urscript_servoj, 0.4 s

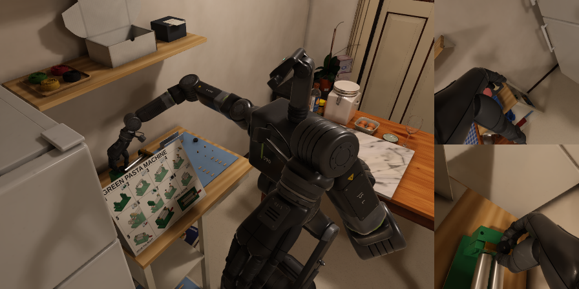R joints 51 90 -70 81 106 -35 -22, 412 -604 141, 0 -2 -100, 100 6 0, 18, tips 17 29 125, 21 64 126, 5 61 125, -10 41 62, -22 41 56. L joints 114 36 -48 63 63 -113 17, 515 322 622, 0 0 -100, -100 0 0, 96, tips 15 12 123, 21 -106 124, 4 -106 125, -13 -107 122, -28 -104 102. Torso joints 361. Base. Camera 746 514 1090, -50 -62 -61, -77 63 -2
servoj([0.8880, 1.5723, -1.2230, 1.4062, 1.8511, -0.6136, -0.3838]) # right
rq_move(206) # right
set_thumb([0.017, 0.029, 0.125]) # right
set_index([0.021, 0.064, 0.126]) # right
set_middle([0.005, 0.061, 0.125]) # right
set_ring([-0.010, 0.041, 0.062]) # right
set_little([-0.022, 0.041, 0.056]) # right
servoj([1.9837, 0.6283, -0.8438, 1.0962, 1.0978, -1.9791, 0.2949]) # left
rq_move(0) # left
set_thumb([0.015, 0.012, 0.123]) # left
set_index([0.021, -0.106, 0.124]) # left
set_middle([0.004, -0.106, 0.125]) # left
set_ring([-0.013, -0.107, 0.122]) # left
set_little([-0.028, -0.104, 0.102]) # left
set_torso([0.361])
set_base([0.000, 0.000, 0.0000])

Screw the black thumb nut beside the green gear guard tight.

servoj([0.8880, 1.5726, -1.2232, 1.4078, 1.8495, -0.6128, -0.3812]) # right
rq_move(246) # right
set_thumb([0.021, 0.029, 0.124]) # right
set_index([0.019, 0.066, 0.125]) # right
set_middle([0.000, 0.061, 0.125]) # right
set_ring([-0.010, 0.042, 0.062]) # right
